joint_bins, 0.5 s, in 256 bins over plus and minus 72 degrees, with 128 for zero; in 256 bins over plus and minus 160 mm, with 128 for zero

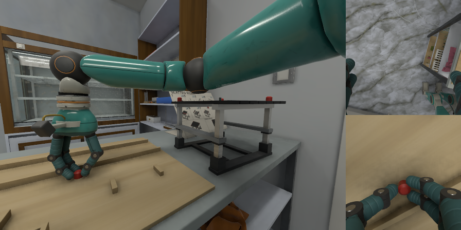R joints 92 47 -67 91 84 -89 15, 525 -107 27, 3 2 -100, 67 74 3, 10, tips 0 -15 146, 12 12 147, -12 12 147. L joints 147 22 106 74 67 94 -155, 510 464 354, 26 0 -97, -1 -100 0, 126, tips 0 75 145, 12 -74 147, -12 -74 147. Torso joints 444. Base. Head -46 6. Camera 169 -66 187, 69 -71 -10, -72 -70 0

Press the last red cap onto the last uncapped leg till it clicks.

128 128 128 128 128 128 128 0 128 132 127 128 125 127 128 125 127 128 128 128 128 128 128 128 255 128 128 128 128 128 128 128 128 128 128 128 128 128 128 128
